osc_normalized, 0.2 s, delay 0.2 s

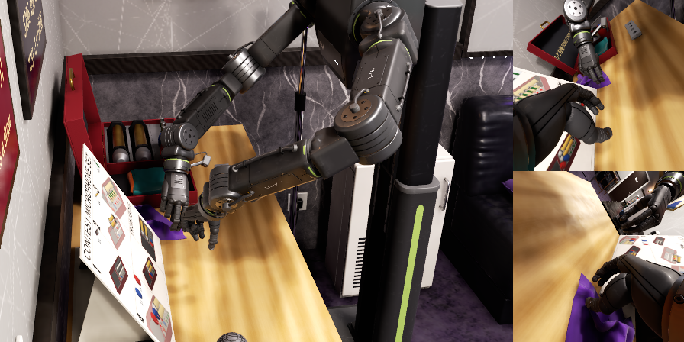R 509 105 32, 24 5 -97, -5 100 4, 28, tips 13 19 104, 20 59 105, 5 60 106, -8 34 55, -18 32 50. L 460 284 96, -1 0 -100, -44 90 0, 33, tips 13 -17 104, 20 -62 106, 5 -62 105, -8 -34 56, -18 -33 50. Base. Camera 612 1489 911, -18 -86 -47, -98 19 3

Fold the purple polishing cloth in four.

[-0.006, 0.000, -0.028, 0.000, 0.000, 0.000, 0.31, 0.000, 0.000, 0.000, 0.000, 0.000, 0.000, 0.000, 0.000, 0.000, 0.000, 0.000, 0.000, 0.000, 0.000, 0.000, 0.000, 0.000, 0.000, 0.000, 0.000, 0.000, 0.20, 0.000, 0.000, 0.000, 0.000, 0.000, 0.000, 0.000, 0.000, 0.000, 0.000, 0.000, 0.000, 0.000, 0.000, 0.000, 0.000, 0.000, 0.000]
